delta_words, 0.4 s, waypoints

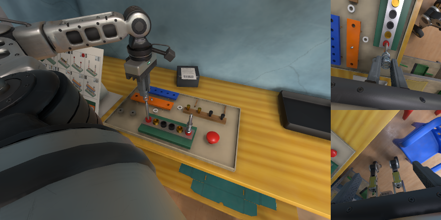R 337 178 58, 0 100 0, 60 0 -80, 110. L -70 316 416, 0 100 0, -38 0 -92, 20. Base. Head 53 45. Camera 509, 0 70 71, 100 0 0

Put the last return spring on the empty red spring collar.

R right 0 L right 1 down 25 tipaway 0 close 9 B500500500
